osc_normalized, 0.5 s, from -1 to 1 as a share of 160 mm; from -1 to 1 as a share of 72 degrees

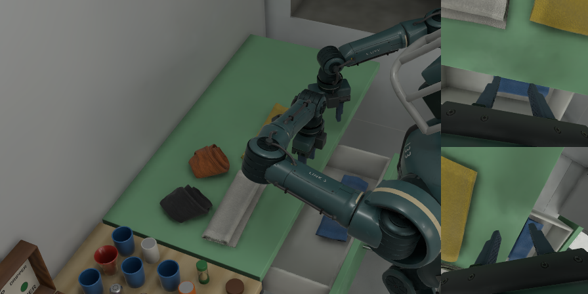R 490 -202 859, 3 -1 -100, -66 -76 -1, 53. L 439 -24 857, 5 2 -100, 22 -98 0, 52. Base. Camera -313 1068 2174, 51 -52 -68, -76 -64 -8

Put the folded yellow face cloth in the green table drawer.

[0.328, -0.018, -0.006, -0.007, -0.057, 0.259, 0.04, 0.420, -0.026, -0.009, 0.013, -0.048, 0.000, 0.05, 0.000, 0.000, 0.000]
